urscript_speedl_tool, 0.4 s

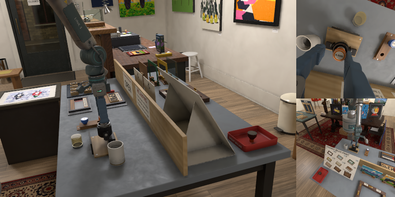R -217 429 962, 1 100 0, -28 0 96, 56. Base. Camera 559, -3 36 93, 100 7 0

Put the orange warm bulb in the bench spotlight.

speedl(in_tool([0.000, 0.006, -0.015, 0.00, 0.00, 0.00]), a=5)
rq_move(97)
set_base([0.000, 0.000, 0.000])
